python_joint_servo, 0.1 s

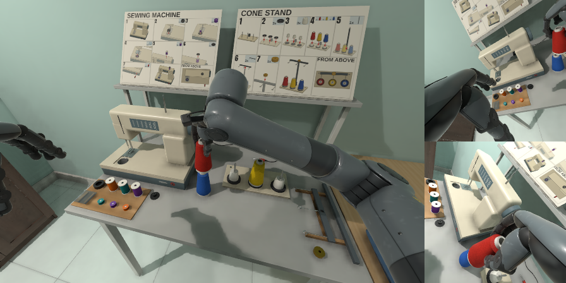R joints 68 42 -44 118 57 -94 54, 547 2 233, 0 0 -100, 92 38 0, 35, tips 17 19 123, 26 72 125, 6 70 124, -13 42 57. L joints -9 83 58 127 -87 99 -145, 359 299 319, 6 -4 -100, -100 -7 -5, 96, tips 17 13 122, 29 -106 123, 6 -107 125, -18 -107 121. Torso joints 535. Base. Head -3 34. Camera 139 -5 528, 83 -4 -56, -5 -100 0
right.servo_j([1.184, 0.740, -0.769, 2.063, 0.991, -1.634, 0.950])
right.gripper.move(0.035)
right.move_thumb(0.017, 0.019, 0.123)
right.move_index(0.026, 0.072, 0.125)
right.move_middle(0.006, 0.070, 0.124)
right.move_ring(-0.013, 0.042, 0.057)
left.servo_j([-0.153, 1.453, 1.008, 2.218, -1.519, 1.732, -2.530])
left.gripper.move(0.096)
left.move_thumb(0.017, 0.013, 0.122)
left.move_index(0.029, -0.106, 0.123)
left.move_middle(0.006, -0.107, 0.125)
left.move_ring(-0.018, -0.107, 0.121)
torso.move(0.535)
base.move(0.000, 0.000, 0.000)
head.move(-0.054, 0.593)

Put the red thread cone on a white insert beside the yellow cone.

right.servo_j([1.125, 0.823, -0.737, 2.043, 0.989, -1.593, 0.905])
right.gripper.move(0.020)
right.move_thumb(0.019, 0.039, 0.118)
right.move_index(0.025, 0.059, 0.122)
right.move_middle(0.006, 0.061, 0.121)
